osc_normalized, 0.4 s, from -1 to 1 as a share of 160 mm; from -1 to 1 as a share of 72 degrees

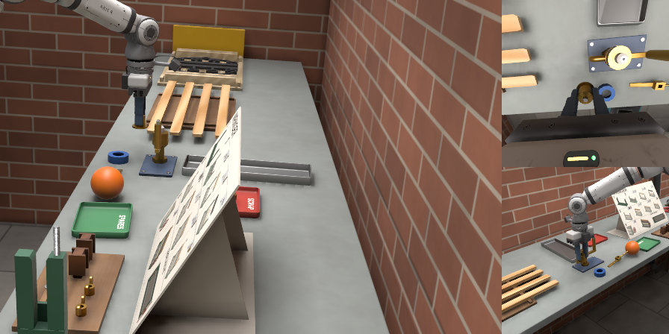R 418 530 98, 0 0 -100, 20 -98 0, 26. Camera 1023 -1226 636, -16 93 -33, 98 20 7

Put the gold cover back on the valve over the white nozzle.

[0.334, -0.239, 0.232, 0.000, 0.000, 0.000, 1.00]
